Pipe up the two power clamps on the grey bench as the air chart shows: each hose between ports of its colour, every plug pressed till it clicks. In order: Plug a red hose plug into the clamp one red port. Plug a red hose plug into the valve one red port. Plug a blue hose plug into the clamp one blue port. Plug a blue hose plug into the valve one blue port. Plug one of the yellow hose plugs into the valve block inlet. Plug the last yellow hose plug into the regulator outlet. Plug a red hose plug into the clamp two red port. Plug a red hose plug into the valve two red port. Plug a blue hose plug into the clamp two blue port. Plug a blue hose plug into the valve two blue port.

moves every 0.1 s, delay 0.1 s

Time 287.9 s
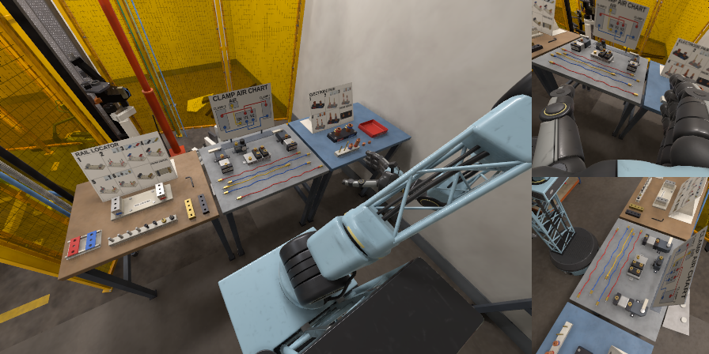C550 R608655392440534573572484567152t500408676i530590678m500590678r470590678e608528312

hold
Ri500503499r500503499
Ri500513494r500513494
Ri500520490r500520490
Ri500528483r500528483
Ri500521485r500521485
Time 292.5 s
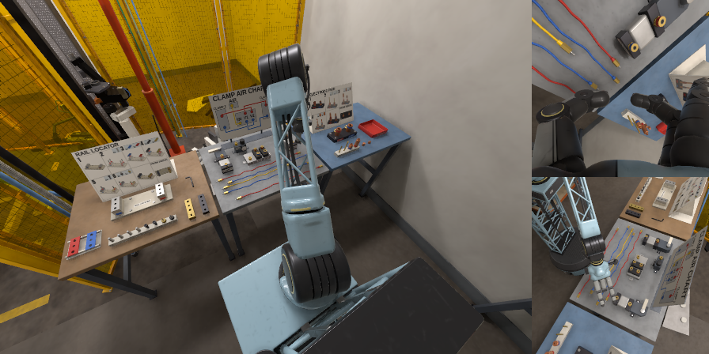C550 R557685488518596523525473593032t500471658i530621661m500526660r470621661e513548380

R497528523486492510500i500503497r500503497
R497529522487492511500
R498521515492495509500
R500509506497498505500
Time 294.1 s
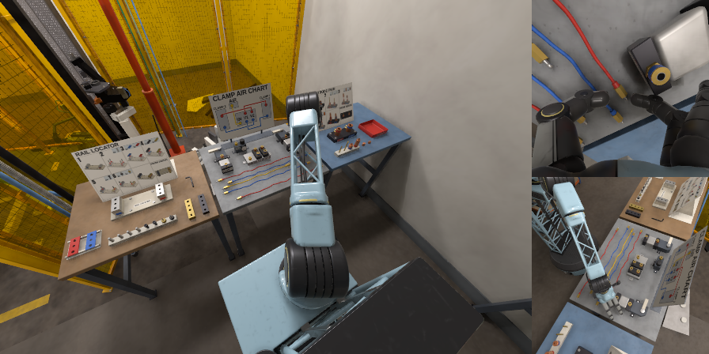C550 R560723496500600503517497599032t500471658i530625657m500526660r470625657e534587401

R501514500
R500511500
R500505500
hold
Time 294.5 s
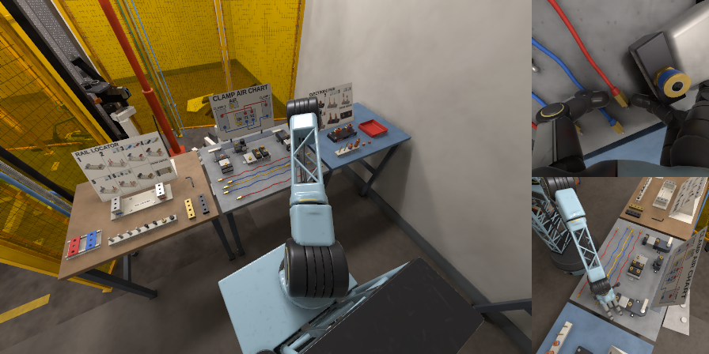C550 R560728496500600503517497599032t500471658i530625657m500526660r470625657e535592403

hold
Rt500501500
R500501500
hold
R500501500501500499500
Rt500501499
hold
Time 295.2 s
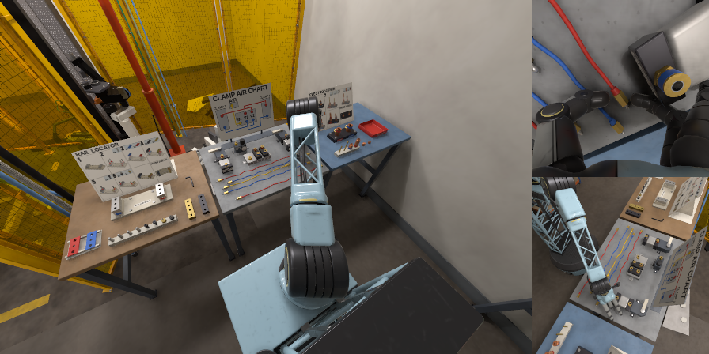C550 R560728496501600503517497599032t500471658i530625657m500526660r470625657e535592403

Rt500502500m500498500
Rt500505500m500495500
hold
Rt500501500m500495500
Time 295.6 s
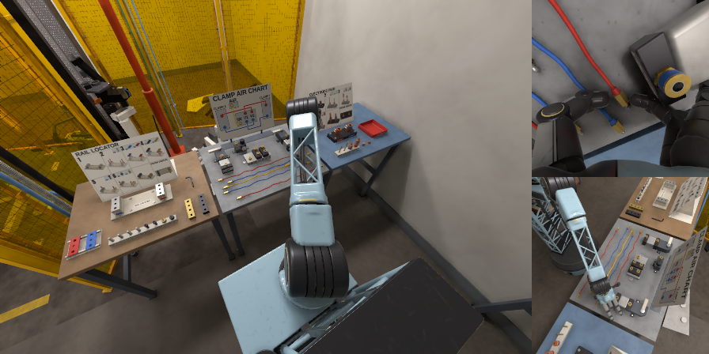C550 R560728496501600503517497599028t500472658i530625657m500523660r470625657e535592403

Rt500499500m500495500
Rm500495500
Rm500495500
Rm500495500
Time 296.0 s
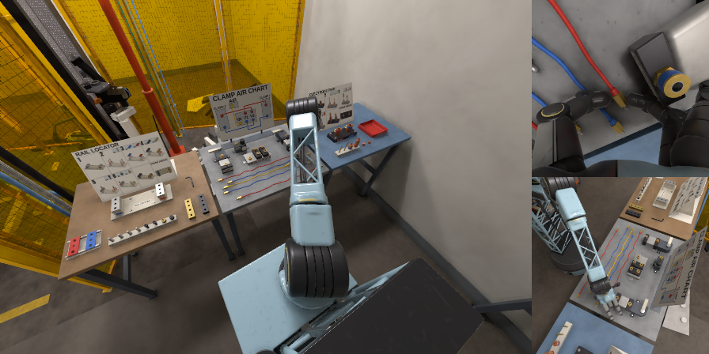C550 R560728496501600503517496599022t500472658i530625657m500517660r470625657e535592403

Rm500495500
Rm500495500
Rt500502500m500499500
Rt500506499i500497502m500495498r500497502
